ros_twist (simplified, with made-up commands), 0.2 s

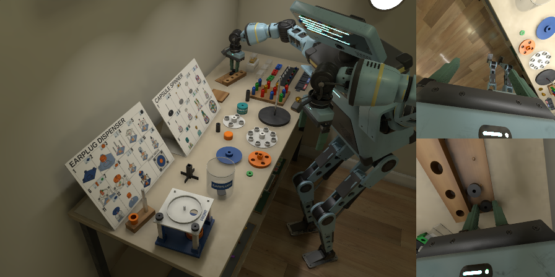R 292 -780 27, -1 0 -100, 54 -84 0, 30. L 398 291 356, 0 -1 -100, 0 -100 1, 110. Base. Camera 937 1053 1048, -20 -75 -63, -97 25 1

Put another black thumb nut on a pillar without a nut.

right_twist: {linear: {x: -0.002, y: -0.001, z: -0.001}, angular: {x: -0.01, y: -0.04, z: 0.04}}
right_gripper: {position: 0.015}
left_twist: {linear: {x: 0.000, y: 0.000, z: 0.000}, angular: {x: 0.00, y: 0.00, z: 0.00}}
left_gripper: {position: 0.110}
cmd_vel: {linear: {x: 0.000, y: 0.000}, angular: {z: 0.00}}
